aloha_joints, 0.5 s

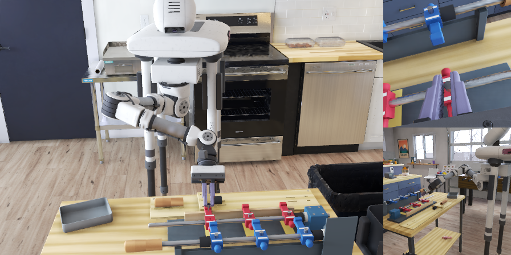R joints 34 107 -99 121 -135 70 94, 789 202 942, 78 11 -61, 15 -99 2, 11. Torso joints 596. Base. Camera 1898 308 1670, -91 -13 -39, -13 99 -2
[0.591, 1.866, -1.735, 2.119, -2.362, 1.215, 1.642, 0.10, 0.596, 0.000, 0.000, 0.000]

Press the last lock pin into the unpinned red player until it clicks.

[0.592, 1.839, -1.759, 2.078, -2.389, 1.134, 1.579, 0.06, 0.596, 0.000, 0.000, 0.001]
